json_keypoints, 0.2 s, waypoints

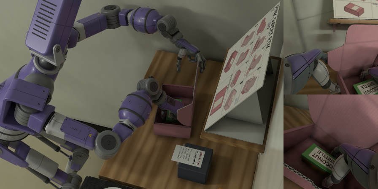R 600 25 857, 1 0 -100, 100 -2 1, 78, tips 15 0 124, 24 93 125, 6 92 125, -10 40 66. L 650 211 971, 6 -58 -81, -100 2 -9, 83, tips 16 2 124, 24 -95 126, 6 -96 125, -10 -40 66. Base. Camera 674 -1182 2304, -12 67 -73, 99 13 -4
{"right": {"points": [597.9, 25.5, 976.9, 550.7, 26.6, 856.2, 648.6, 24.2, 857.7], "thumb": [15.0, -0.1, 124.1], "index": [23.6, 93.4, 124.9], "middle": [6.1, 92.4, 125.4], "ring": [-10.0, 40.4, 65.9]}, "left": {"points": [643.0, 280.6, 1068.2, 599.1, 212.4, 965.9, 701.6, 210.2, 975.1], "thumb": [15.6, 2.2, 124.0], "index": [23.5, -95.5, 125.8], "middle": [5.9, -96.0, 125.5], "ring": [-9.9, -40.1, 65.5]}, "base": [0.0, 0.0, 0.000]}

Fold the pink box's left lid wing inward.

{"right": {"points": [598.8, 24.8, 968.3, 549.6, 25.8, 848.3, 648.0, 23.5, 848.3], "thumb": [15.2, 0.2, 124.2], "middle": [6.7, 95.8, 126.5], "ring": [-10.0, 40.4, 65.8]}, "left": {"points": [626.0, 284.2, 1066.6, 583.1, 216.7, 963.3, 685.3, 213.1, 974.5], "thumb": [16.2, 1.5, 124.8], "index": [23.5, -95.6, 125.8], "middle": [5.7, -96.6, 125.4], "ring": [-9.9, -40.3, 65.3]}, "base": [-0.1, -0.1, 0.000]}
